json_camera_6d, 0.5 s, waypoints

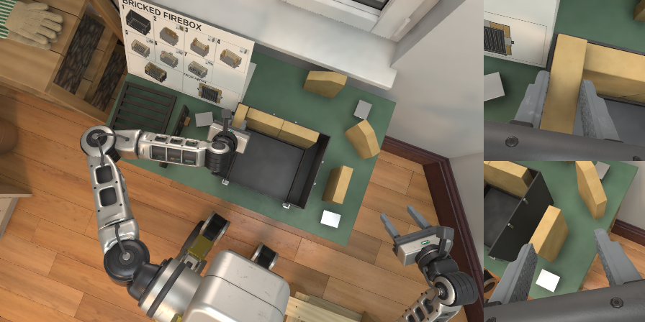R 390 135 849, -20 -59 78, 96 -29 2, 60. L -14 -117 1028, 23 -51 83, 93 36 -4, 32. Base. Camera 1184, -1 -10 -100
{"right": {"position": [0.390, 0.135, 0.849], "rotation": [-0.215, -0.750, -0.625, 0.957, -0.290, 0.018], "gripper": 0.060}, "left": {"position": [-0.014, -0.117, 1.028], "rotation": [0.276, -0.781, -0.560, 0.933, 0.357, -0.037], "gripper": 0.032}, "base": [0.000, 0.000, 0.000]}

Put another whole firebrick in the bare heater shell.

{"right": {"position": [0.368, 0.121, 0.877], "rotation": [-0.113, -0.790, -0.602, 0.990, -0.142, 0.001], "gripper": 0.060}, "left": {"position": [-0.014, -0.119, 1.018], "rotation": [0.282, -0.777, -0.562, 0.930, 0.365, -0.038], "gripper": 0.047}, "base": [0.000, 0.000, 0.000]}
